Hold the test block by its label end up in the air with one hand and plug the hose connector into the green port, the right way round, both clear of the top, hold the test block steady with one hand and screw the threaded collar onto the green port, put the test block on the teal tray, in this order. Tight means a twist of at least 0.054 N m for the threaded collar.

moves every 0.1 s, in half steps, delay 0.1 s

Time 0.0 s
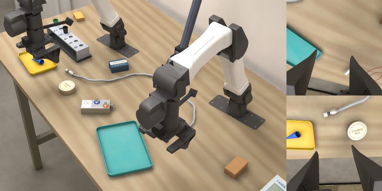C541 R418729566503600502572499431075 L525731463501600502572501431075

hold
R508502488500506500500
R520506470498514499500
R538510448497524498500
R553516429498532496500
R565518418499540497500
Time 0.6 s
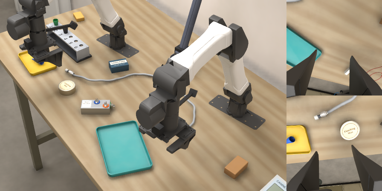C541 R424730560504600501564498423075 L525731463501600502572501431075

R572520415500544496500
R578518417500546496500
R583520420500546496500
R584520421500546496500
R585522424503546495500
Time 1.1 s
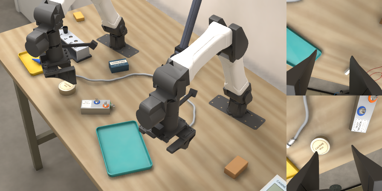C541 R442734541507600499531497405075 L525731463501600502572501431075

R578530434506542494500
R569538449506534494500
R553540463503524495500
R534538477502516497500
R521532490504508498500
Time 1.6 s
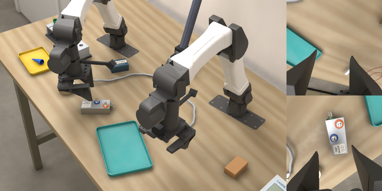C541 R458741527510600499501499400075 L525731463501600502572501431075

R511522498
hold
hold
R497520493502498501500
R493532486502496504500
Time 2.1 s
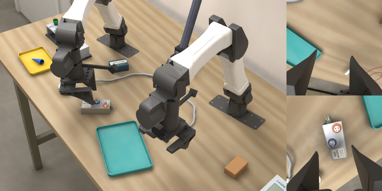C541 R459743527510600500500500400075 L525731463501600502572501431075

R492550487505496503500
R493558493
R497556498502498501500
R501548503
R501540506
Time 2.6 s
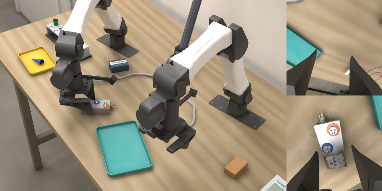C541 R457753525508600501502501400075 L525731463501600502572501431075

R503532507
R500524507
hold
R503516507504498500460
R501516506504498500460
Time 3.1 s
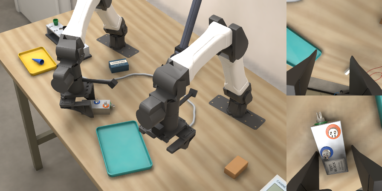C541 R458756525508600502502502400071 L525731463501600502572501431075

R500516504503498499460
R500516500500500500460
R503516499500498500490
R500516500502500501490
R500516500502500501490
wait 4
R504476498497498498500
R509440497494494498500
R527426499493478500500
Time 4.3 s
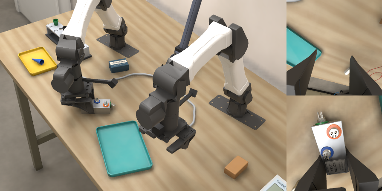C541 R458755527509600504503504400045 L525731463501600502572501431075

R542424498490460501500
R557436504488448500500
R563450512489444498500
R563462517492442497500
R560470522498442496500
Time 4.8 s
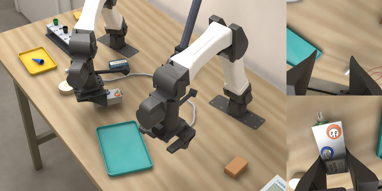C541 R470748530506600506543503410045 L525731463501600502572501431075

R557476525499442497500
R555478526498440496500
R554482523498440496500
R551484524498442496500
R546490525498444496500
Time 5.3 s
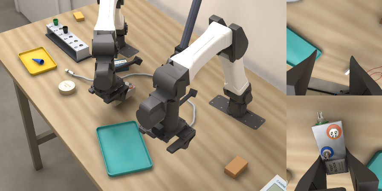C541 R481748534504599509578503437045 L525731463501600502572501431075

R540500526499448497500
R531514522501460498500
R521524516501474498500
R514524511501486498500
R508518510
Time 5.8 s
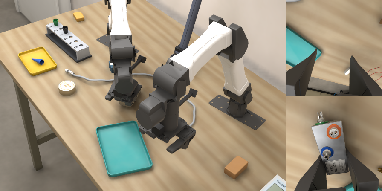C541 R488754538501600509594502467045 L525731463501600502572501431075

R503516507
R500516507504498500500
R500518507
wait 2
R500514507504498500523
R500510504502498501500
hold
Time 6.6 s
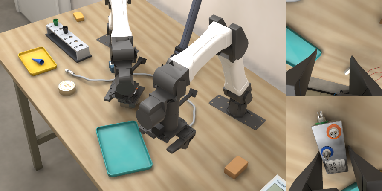C541 R489755538501600509595502467068 L525731463501600502572501431075

R498506503
R498486499500498500500
R500462496497498501500
R502436494
R500416493
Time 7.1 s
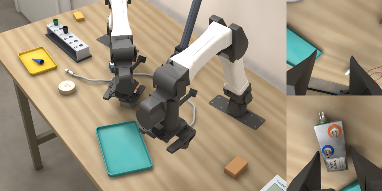C541 R488750538501599510595502468068 L525731463501600502572501431075

R500410493
R500418496
R503446499
R502472501
hold
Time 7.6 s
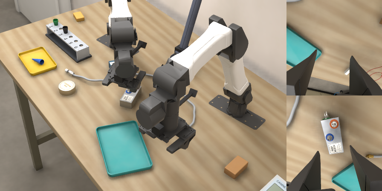C541 R489737538501600509595502468068 L525731463501600502572501431075

hold
R487490501498508503472 L493500507501510503500
R472490506498518506500 L485500516502522504500
R462490511496530509500 L478500526502536504500
R451488516497538512500 L473502535502546504500
R442488520499542513500 L469502540504554505500
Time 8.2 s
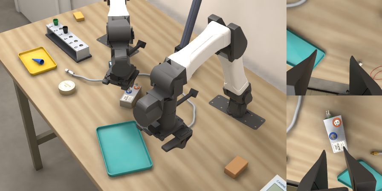C541 R485737538499600508591505458040 L523731466500600503563502422075

R439490520499544513500 L468500541506556506500
R439490525496546514500 L468500539505556508500
R440490526496546514500 L468502539503556507500
R442490527496546514500 L469502540503556507500
R442492527496546514500 L470500543505556508500
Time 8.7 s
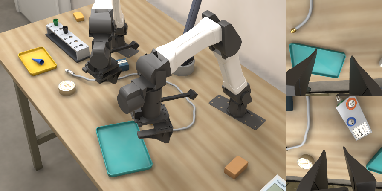C541 R471735543491599509568513428040 L515732474499600507522507403075

R444492531496546517500 L470502543505556508500
R444494531496546517500 L470502543505558508500
R446494532495546516500 L471500545505558508500
R447494535495544516500 L471498548505556508500
R450492537495544516500 L471500548505556508500
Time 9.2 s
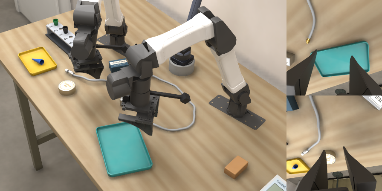C541 R457735550483598512534518408040 L508733484498599512474511404075

R449494538496546517500 L470502550505556508500
R451494540496546517500 L472502551505556508500
R451496542496544517500 L472502554506556509500
R452496545495544516500 L474502555506556509500
R453498546495544516500 L475500557506556509500
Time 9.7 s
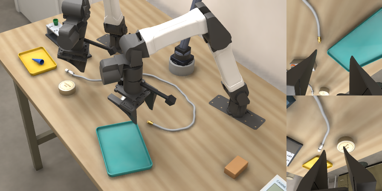C541 R445734559476595518495517402040 L501735496500599516433512427075

R455498547495544518500 L475500560506556509500
R457498548495544518500 L477500561506556509500
R460500550495544518500 L480502561506556509500
R462502552495544518500 L479504562506556509500
R468500549496538517500 L482510565507556507500
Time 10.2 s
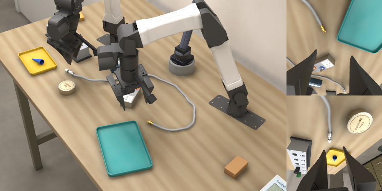C541 R435734571471593524458510410040 L495735509502598521406509466075

R473498542497532515500 L485516567508556505500
R481500533498524511500 L487522568508556505500
R486500525499518509500 L485524567508554505500
R491500513 L487532561507548504500
L490538548505540503500
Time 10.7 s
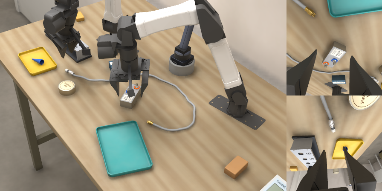C541 R430734579469590530437504423040 L491738525506597524401503513075

R497500505499502502500 L494538534504532500500
L495532523503522499500
L499524513501512498500
L502516508501506498500
hold
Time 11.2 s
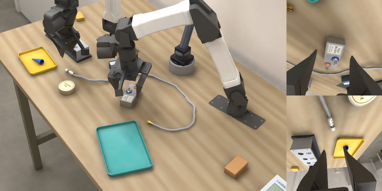C541 R429734580469590531435503424040 L489743532509596525406500535075

hold
L503526509502500497500
L505544515503498495500
L506556513
L505556510
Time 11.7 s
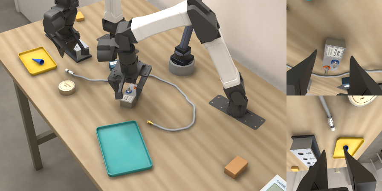C541 R429734580469590531435503424040 L489749533510596526406500535075

L505546508
L505536508
L504524505
hold
hold
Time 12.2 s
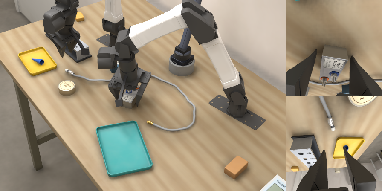C541 R429734580469590531435503424040 L489755534510596526406500535075

L506510506502500497460
L507510504502500497460
L505512503500500496460
L504510505500500496460
L502510504502500497490
L502510504501500498490
L504510505501500498490
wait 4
L497476505503500502500
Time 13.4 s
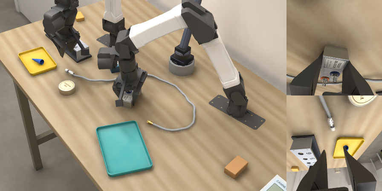C541 R429734580469590531435503424040 L489755534510596526406500535045

L489440510505500508500
L476412515509498515500
L458398518516494527500
L434416529526492541500
L420446532534492551500
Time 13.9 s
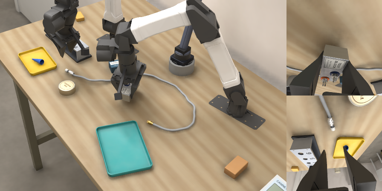C541 R429734580469590531435503424040 L486746535505595531406494532045

L414468530537494553500
L423476527537496553500
L429472525536498554500
R499502502499500502496 L436464525537502557500
R503520499501498498500 L443448525536506559500
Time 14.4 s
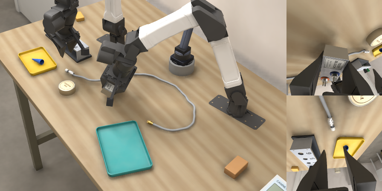C541 R429734580469590531435503424040 L470746541471579554414454521045

R506542499502498497500 L452434523535510563500
R506560499 L466422523531512566500
R504566500502498497500 L480416520530516565500
R504556500 L497410519527518565500
R504542500 L510406518524520566500
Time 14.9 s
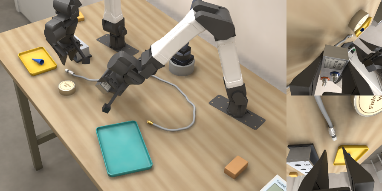C541 R430745580469590531436505423036 L466742545450549571439422510045

R503524502 L520408517519520562500
R505514503 L524412515514520556500
L522420514508518546500
L517426511506514539500
L506434509
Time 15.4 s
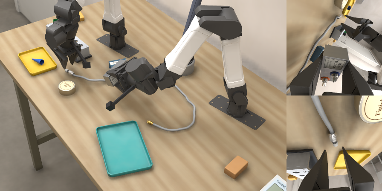C541 R430748580469590531436504423036 L472735547447525581463407505045

L500440504501508527500
L495444504
hold
R503508502499500497494
R498516503499498497500
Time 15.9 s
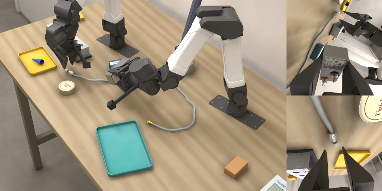C541 R430748580469590531436504423034 L474735547448523582466406505045

R494522506499496497500
R494528506501496498500
R498530503
R501528503
R500522504
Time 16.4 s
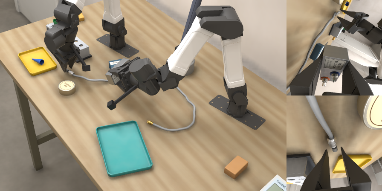C541 R428754580469590530438504422030 L474735547448523582466406505045

hold
hold
hold
R502506504501500498484
hold
hold
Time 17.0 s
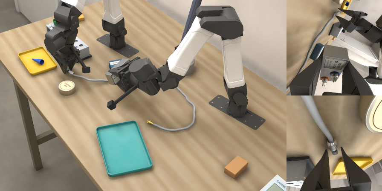C541 R428755580469590530438504422030 L474735547448523582466406505045

hold
R504506500
R506502494500500500500
R507502493
R507500493
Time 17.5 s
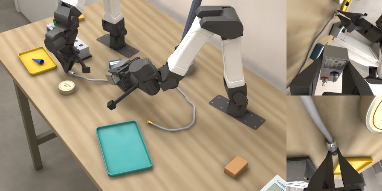C541 R429755580469590529438504422014 L474735547448523582466406505045

hold
hold
R500500496
R500500496500500500486
hold
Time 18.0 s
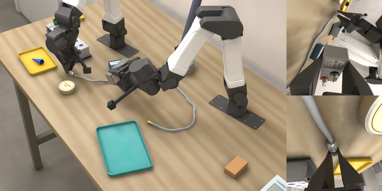C541 R429755579469590529438504422014 L474735547448523582466406505045

hold
hold
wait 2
R502478494498500499500 L493446500499504523500
R505454489496496500500 L494450498499502521500
R521436475491484499500 L496446495499500521500
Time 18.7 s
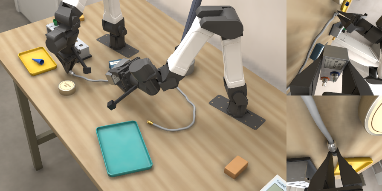C541 R430753579469590530438505422012 L474735547447523582466406505045

R544430462488470497500 L495442492
R566436457487458494500 L497442493498500522500
R578446460488452492500 L498444492497500519500
R585454464488450492500 L500446493497500519500
R587458466488450492500 L497446493499500521500
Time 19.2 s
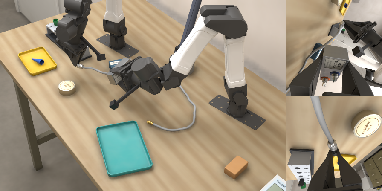C541 R443740571467593513464500407012 L475733545445524580465406505045

R588462471487448491500 L499448494499500521500
R588464478487450491500 L500446493497500519500
R590462487488450492500 L498444492497500519500
R589464495491450492500 L498442492499498521500
R587464502489448491500 L498444492
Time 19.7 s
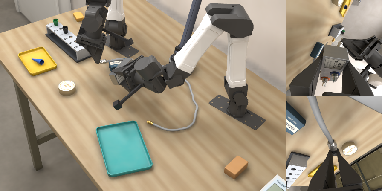C541 R464732565472596490505491400012 L477732543443525578465407505045

R585464505488448492500 L498446492497500519500
R583462511488448492500 L498446492497500519500
R581464514489450491500 L500446493497498519500
R577462514488450490500 L500446493
R573462512487450491500 L500446493497500519500
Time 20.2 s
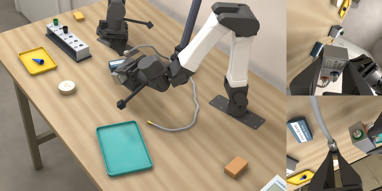C541 R482726567485596475541483411012 L479730542441526576464407504045

R571464508487448491500 L501448491498500518500
R570468502488450492500 L500448493498500518500
R563476491490456493500 L499450494497500519500
R552484482493462493500 L498450496497500519500
R539490477494472494500 L496452495
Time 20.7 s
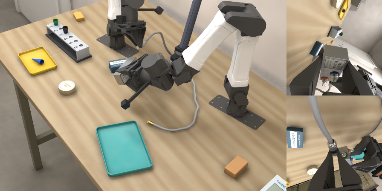C541 R499719569505594465574473438012 L482729540439527574463407504045

R529490481493480496500 L495452497
R519490486495488497500
L493454500499502521500
hold
hold
